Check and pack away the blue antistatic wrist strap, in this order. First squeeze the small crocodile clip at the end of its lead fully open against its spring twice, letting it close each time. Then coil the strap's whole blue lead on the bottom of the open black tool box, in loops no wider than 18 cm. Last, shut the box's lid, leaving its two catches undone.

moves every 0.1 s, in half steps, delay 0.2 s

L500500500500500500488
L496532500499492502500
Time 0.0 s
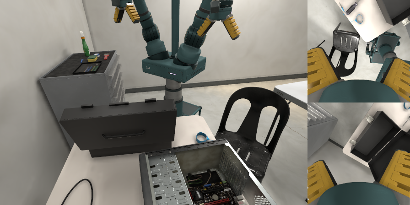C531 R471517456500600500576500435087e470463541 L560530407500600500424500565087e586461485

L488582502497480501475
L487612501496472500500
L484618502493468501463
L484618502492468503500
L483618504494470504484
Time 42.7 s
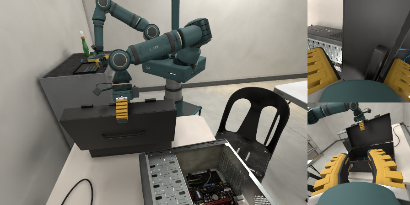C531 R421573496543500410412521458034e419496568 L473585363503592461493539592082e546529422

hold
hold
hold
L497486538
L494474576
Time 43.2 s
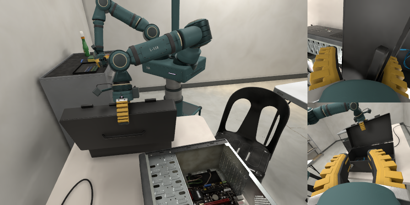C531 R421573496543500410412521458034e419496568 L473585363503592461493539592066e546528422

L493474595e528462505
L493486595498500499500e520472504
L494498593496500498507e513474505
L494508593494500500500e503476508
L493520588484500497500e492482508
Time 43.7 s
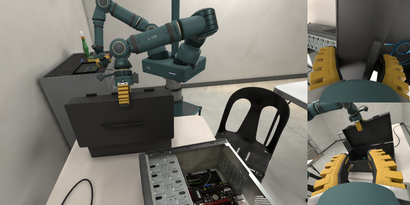C531 R421573496543500410412521458034e419496568 L472579386503591458493542590067e552518423

L492528586471500497500e475486509
L493534579458500496500e457492510
L493538578452500495500e439504511
L493546573450500496500e421522512
L493554569448500495500e407542515
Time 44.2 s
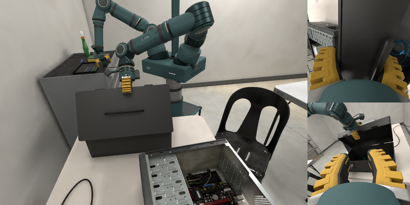C531 R421573496543500410412521458034e419496568 L470586410505574432495568573067e543515426

L494564565448500495500e391546528
L495566559451500497500e378536548
L497556549460500498500e384528560
L496548542467498497500e402526558
L497534533479498498500e426518551
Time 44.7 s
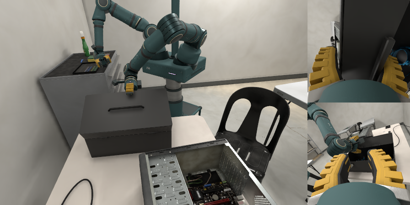C531 R421573496543500410412521458034e419496568 L469603426506535407497594535067e514525436

L499522528490500498500e451508540
L500516526494500500500e458504539
L498518525494498500500e460504538
L497522523e462506538
L497524516498500499500e464508539
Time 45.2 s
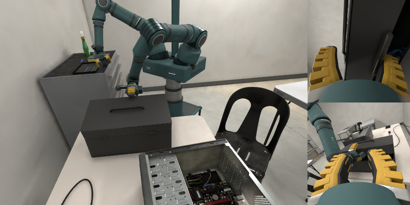C531 R421573496543500410412521458034e419496568 L468610435507522403498598522067e498529448

L499526513e471506533
L501530509500500500500e474508530
L500536506e473514532
L500540504e473518532
L501532503e483516521
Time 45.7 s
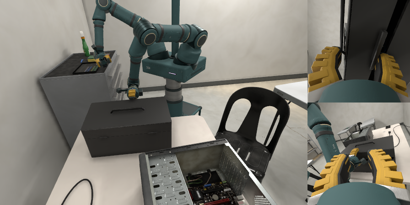C531 R422573496543499410412521458034e419496568 L468616438507520402498598520057e490530458

hold
L501502498
hold
L498500504500500500515
L497492523e487484527
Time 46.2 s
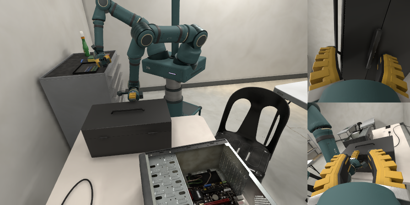C531 R421573496543500410412521458034e419496568 L468619438507521402498598520067e488532461

L497482542502500501520e480474542
L497468542514500502500
L497454527530500502500
L500434515544500503500
L499418513552500505500
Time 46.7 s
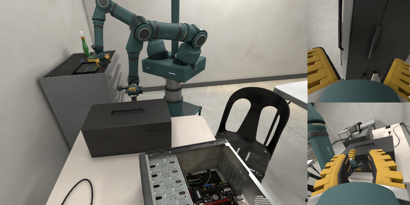C531 R421573496543500410412521458034e419496568 L467613446506531405498595531087e488521464

L499412513555498504500
L499416513553500503500
L500446506533500503500
L499480502513500501500
hold
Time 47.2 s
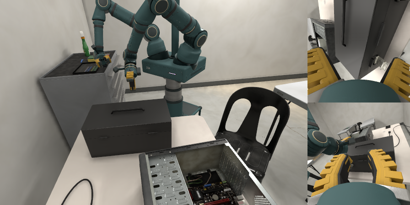C531 R422573496543500410412521458034e419496568 L467592449505569427495573568087e511494456

hold
hold
hold
hold
hold
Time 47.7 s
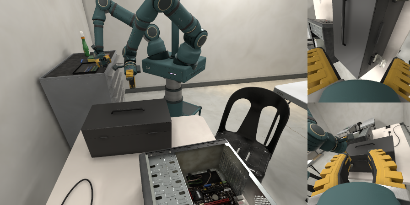C531 R422573496543500410412521458034e419496568 L467592449505570428495572569087e512494456

hold
hold
hold
hold
hold
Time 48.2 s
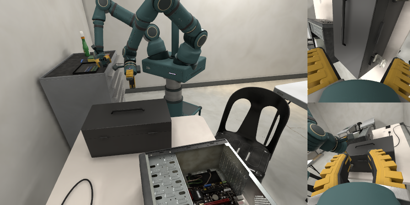C531 R421573496543500410412521458034e419496568 L467592449505569428495572569087e512494456

hold
hold
hold
hold
hold
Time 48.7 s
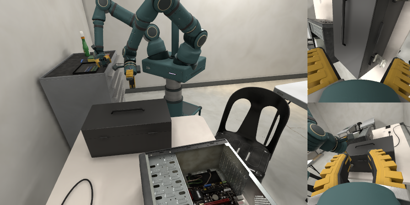C531 R421573496543500410412521458034e419496568 L467592449505569428495572569087e511494456

done
